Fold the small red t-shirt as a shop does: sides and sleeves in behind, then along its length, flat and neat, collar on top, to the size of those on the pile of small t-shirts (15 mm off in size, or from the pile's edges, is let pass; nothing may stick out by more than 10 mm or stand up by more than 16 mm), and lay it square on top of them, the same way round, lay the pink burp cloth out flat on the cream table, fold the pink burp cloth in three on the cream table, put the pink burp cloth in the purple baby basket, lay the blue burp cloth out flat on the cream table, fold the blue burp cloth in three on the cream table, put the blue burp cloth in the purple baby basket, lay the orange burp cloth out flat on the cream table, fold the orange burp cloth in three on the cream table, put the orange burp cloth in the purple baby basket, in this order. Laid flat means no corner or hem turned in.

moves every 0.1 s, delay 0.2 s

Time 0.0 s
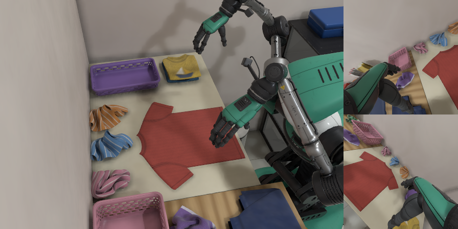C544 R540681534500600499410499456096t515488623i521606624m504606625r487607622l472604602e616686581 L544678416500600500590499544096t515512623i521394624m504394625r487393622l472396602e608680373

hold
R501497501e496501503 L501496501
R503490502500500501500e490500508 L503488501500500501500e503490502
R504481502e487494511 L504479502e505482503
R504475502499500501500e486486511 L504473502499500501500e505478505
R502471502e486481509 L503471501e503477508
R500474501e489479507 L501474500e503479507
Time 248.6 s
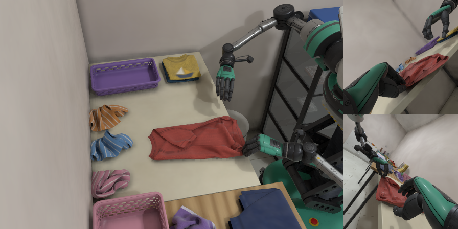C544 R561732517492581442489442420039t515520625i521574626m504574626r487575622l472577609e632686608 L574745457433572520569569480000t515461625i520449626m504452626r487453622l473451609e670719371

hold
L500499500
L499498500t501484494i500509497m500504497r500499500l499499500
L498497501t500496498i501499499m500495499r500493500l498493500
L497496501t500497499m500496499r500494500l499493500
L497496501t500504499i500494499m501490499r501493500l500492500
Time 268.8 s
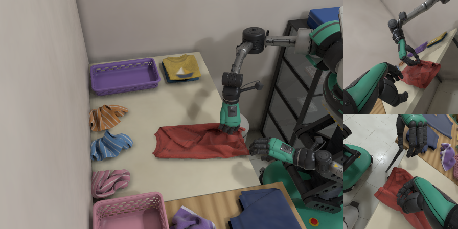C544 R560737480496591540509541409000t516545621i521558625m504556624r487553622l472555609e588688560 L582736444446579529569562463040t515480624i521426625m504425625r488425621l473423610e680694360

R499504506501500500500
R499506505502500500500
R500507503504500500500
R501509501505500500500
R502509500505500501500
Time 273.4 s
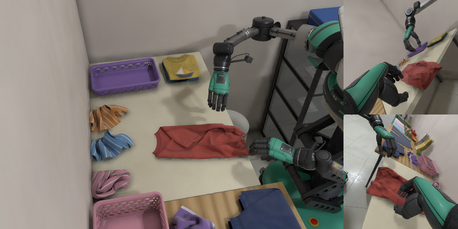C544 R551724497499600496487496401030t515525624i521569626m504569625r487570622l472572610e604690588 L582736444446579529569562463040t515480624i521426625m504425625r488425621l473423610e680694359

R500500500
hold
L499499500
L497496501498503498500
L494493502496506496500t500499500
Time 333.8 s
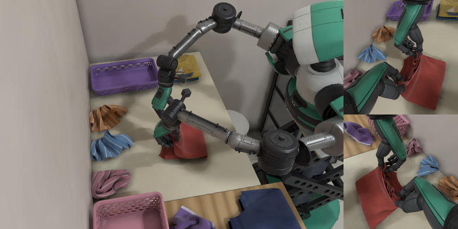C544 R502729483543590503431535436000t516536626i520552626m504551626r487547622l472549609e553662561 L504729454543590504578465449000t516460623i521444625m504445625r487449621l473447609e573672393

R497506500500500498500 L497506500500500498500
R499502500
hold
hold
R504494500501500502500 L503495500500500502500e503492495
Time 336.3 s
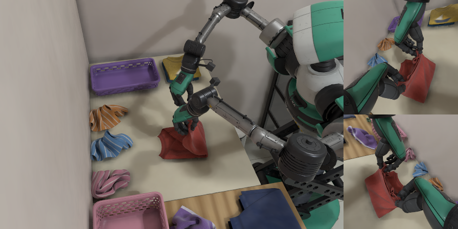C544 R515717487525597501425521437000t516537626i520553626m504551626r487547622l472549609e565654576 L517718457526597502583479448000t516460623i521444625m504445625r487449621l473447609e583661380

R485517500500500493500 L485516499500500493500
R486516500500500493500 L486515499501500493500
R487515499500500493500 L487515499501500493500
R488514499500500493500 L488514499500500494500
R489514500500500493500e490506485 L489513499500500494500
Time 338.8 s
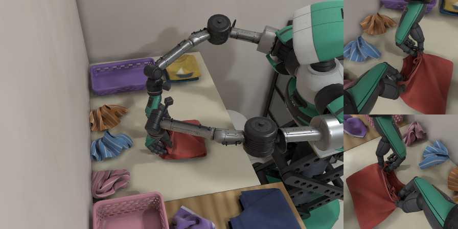C544 R496740486557582504437547438000t516536626i520553626m504551626r487547622l472549609e548671552 L498741456557582504571453447000t516460623i521444625m504445625r487449621l473447609e567682415

R502498503t500510497i501497499m500500499r500505500l499505500 L503499498t500500499i500501499m500498500r500494501l500494500
R503496504500500501500t499498499i501506500m500508500r500511500l500512500 L503497496500500502500t499511501i500492500m500490500r500490500l500488500
R502497503500500502500t499502499i500501500m500503500r500506500l500506500 L502497496500500503500t499506502i500496501m500495501r500493500l500494500
R497499504500500504500t499497499i500506499m501507499r500508500l501507500 L499498496500500504500t499511502i500492501m500492501r500492500l500491500
R493500504500500506500t499490499i500512498m500510499r500511500l499510500 L495499496500500506500t500507500i500494500m500494500r500492500l500493500
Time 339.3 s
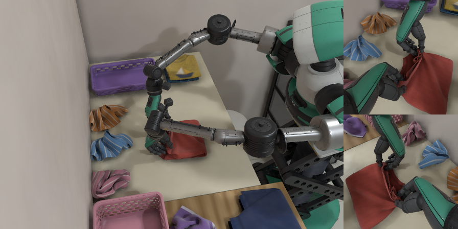C544 R496740487556583504436546438005t516536625i521556626m504556626r487555622l472557609e548671552 L498740455556583504571454447010t515465623i521440625m504440625r487442622l473439609e567682415

R490499504500500508500t499487499i500515498m500510500r500511500l500508500 L491499496500500508500m500495500r500493500
R489496503499500509500t500492500i500508500l501508500 L490497496499500509500l500497500
R489491502499500510500i500501501l501504500e503491506 L490492496499500509500t500501500e502490488
R490487502500500510500t501501500 L492487496500500509500
R495485503500500508500 L496483496500500509500
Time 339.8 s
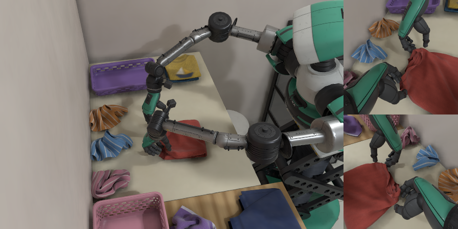C544 R491740489545589503431537438028t515525624i521569625m504567625r487567622l472568609e549670555 L494740453545589503577463448026t515473624i521433625m504433625r487432622l472431609e568680408

R499483503499500507500t500501500 L500481497500501508500
R501483504499499507500 L503480496500501508500
R501482505499499507500 L505480495500501508500
R502483506499499507500 L505481493500500509500
R502483507499499508500i500501500m500499500r500499500l500499500 L506482491500499509500r500501500l500501500
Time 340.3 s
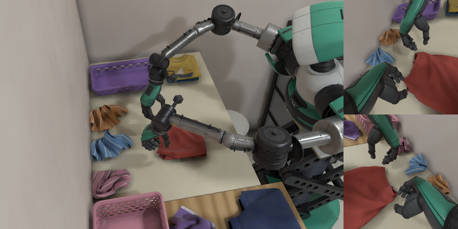C544 R489732491532595502427526437026t515526624i521567625m504567625r487568622l472570609e552665561 L493731451531595502581475447026t515474624i521433625m504433625r487432622l472430609e571674399

R504484510499500509500t500504499i500498499m500498499e513489518 L510482489501499509500t500495499i500502499m500501499
R507484513499500510500t500501500i500499500m500499500 L516483488501499509500t500498500i500502500m500501500
R511485515498499510500t500503500m500499500l500499500 L521483486501498509500t500497500i500501500m500501500r500501500
R514487517498499509500t500500501r500499500l500499500 L525486484501498508500t500501501r500501500l500501500
R516488519498499509500t500501500 L528487484501498508500t500498500e529488468
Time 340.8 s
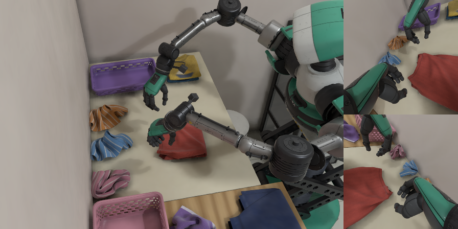C544 R490723496516599500424512436023t515528624i521566625m504566625r487567622l472569609e559660570 L497722445514599502585490448022t515471624i521434625m504434625r487433622l472431609e579667384

R518489519498499508500t500506498i500497499m500497499r500499500l500499500 L530489484501498507500t501494499i500503500m500502500r500501500l500501500
R519491519498499508500t500501500i500501500m500499500 L530491484501498507500t500499500i500499500m499500500
R519493519499499507500t500504500i500499500m500499500r500499500l500499500 L529493484500499506500t500496499i500501500m500501500r500501500l500501500
R518496519499500506500t500497501i500500501 L529495485500499506500t499503500
R516497517499500505500t500501500 L526497486500499505500
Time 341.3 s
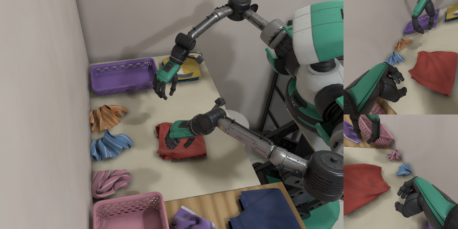C544 R499718505500600496425497434018t515532624i521566625m504564625r487566622l472568609e572662586 L512716437498600504587504452018t515468624i521435625m504435625r487434622l472432609e595663367

R510499510t500497500i500499500 L516498492t500503501
R504499503500500501500i500499500 L506499497500500500500
L500500500
hold
hold
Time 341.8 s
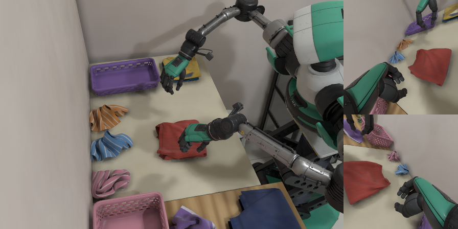C544 R504717511493600494425491434019t515530624i521565625m504564625r487565622l472567609e581667594 L521714432492600504588509453020t515470625i521436625m504435625r487435622l472433609e606664359

hold
R500499501
R500499501
hold
hold
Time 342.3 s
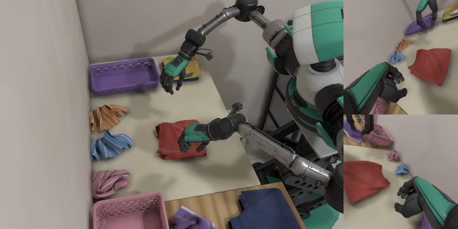C544 R504717511493600494425491434020t515529624i521564625m504564625r487565622l472567609e581667594 L520714433492600504588509453020t515470625i521436625m504435625r487435622l472433609e606664359

R503500492500495500500t500496500i500503500m500504500r500503500l500503500e497495497 L501499496
R505500485500491500500t500497500e493492494 L502499491500499501500
R506501481501489500500t500493500i500507500m500507500r500507500l500507500 L503499488
R506502480501489499500t500498500i500503500m500503500r500503500l500502500 L503499488501499500500
R506503479501488499500t500493500i500507500m500507500r500507500l500506500 L502498487501499500500
R507504478500487500500t500497500i500502500m500502500r500502500l500502500 L503499486500499501500e510499496
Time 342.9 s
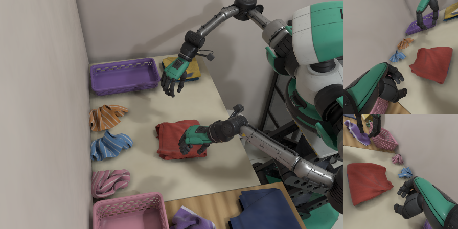C544 R506717506494600494433492426028t515526624i521568626m504568625r487569622l472571609e579665592 L521714430492600504588509453020t515470625i521436625m504435625r487435622l472433609e608665358

R507506477500486500500t500492500i500507500m500507500r500507500l500507500 L503499485500498501500
R508507477500485500500t500498500i500502500m500502500r500502500l500502500 L503498485
R508510476501484499500t500493500i500507500m500507500r500507500l501507500 L504498484500499500500
R508511476501483499500t500498500i500502500m500502500r500502500l501502500 L504498484500499501500
R508512476501483499500t500493500i500507500m500507500r500507500l501505500 L503498483501498501500
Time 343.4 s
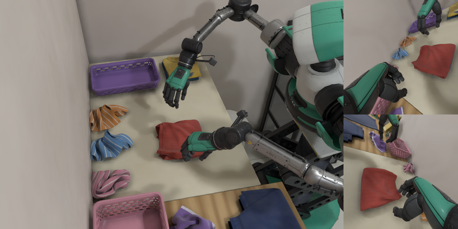C544 R510720494496600495453494412043t515518624i521576626m504576625r487577622l472578609e572663586 L522713422491599505589511456020t515470625i521436625m504435625r487435622l472433609e614666355

R508512477500484500500t500498500i500501500m500501500r500502500l500502500 L503498483
R508513478500484500500t500493500i500506500m500506500r500506500l500507500 L504498483500499501500
R508514479501485500500t501490500i500510500m500510500r500510500l500510498e484504482 L504498484500499501500
R507515479501486500500t501485500i500515500m500515500r500515500l500512496e485504482 L503498485
R507517480501486500500t500487500i500513500m500513500r500513500l500509496e485506481 L502498486500498500500
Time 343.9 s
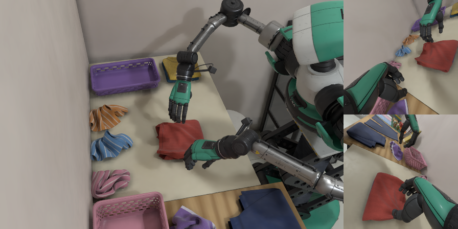C544 R514727482499600496481496402055t514512624i521582626m504582625r487583622l473585610e563665577 L524713413489599505590512458020t515470625i521436625m504435625r487435622l472433609e621668352

R506519483500487500500t500492500l499507497 L503499487
R505521487500489500500l499506498 L503499488500499501500
R503522493500492500500 L502498489501499501500
R501522497500495500500 L502499490
R500514500
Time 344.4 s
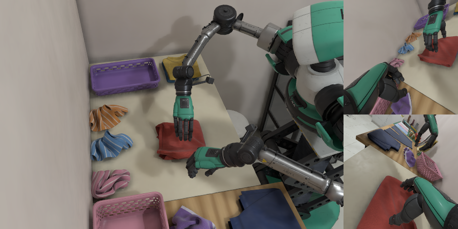C544 R518736473500600498506498400088t515495624i521599626m504598625r487599622l473596607e555669568 L526712406488599505591513460020t515470625i521436625m504435625r487435622l472433609e627670351

L501500498
hold
hold
R500501500
R500503500
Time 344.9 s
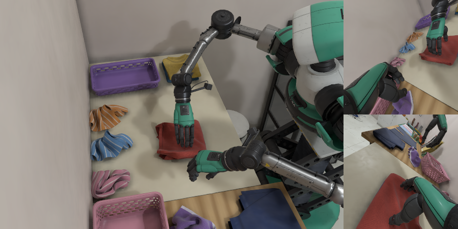C544 R518742472500600498510498401088t515495624i521599626m504598625r487599622l472599605e554673566 L526712403487599506591514461020t515470625i521436625m504435625r487435622l472433609e629671351

R500505500
R501504500
R501502500
hold
R500500500
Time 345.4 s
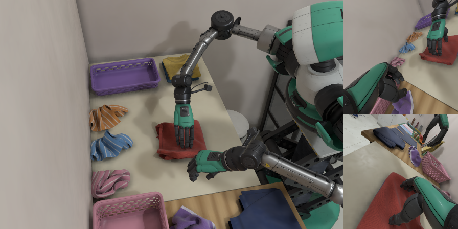C544 R518744472500600498510498401088t515495624i521599626m504598625r487599622l472599605e554674566 L526712403487599506591514461020t515470625i521436625m504435625r487435622l472433609e629671351

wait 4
R500501500
hold
R500501500
hold
hold
hold
R501501500
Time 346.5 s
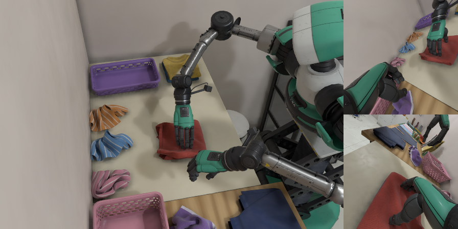C544 R518745472500600498510498401088t515495624i521599626m504598625r487599622l472599605e554674566 L526712403487599506591514461020t515470625i521436625m504435625r487435622l472433609e629671351

hold
R500501500
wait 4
R501501500
hold
R500501501
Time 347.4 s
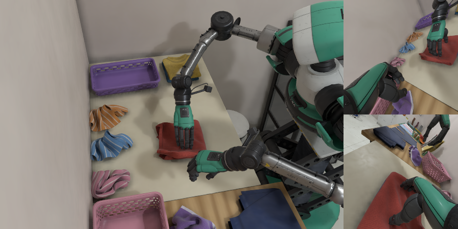C544 R518745472500600498510498401088t515495624i521599626m504598625r487599622l472599605e554674566 L526712403487599506591514461020t515470625i521436625m504435625r487435622l472433609e629671351

hold
R500500500
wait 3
R500501500
Re499496498
R500501500
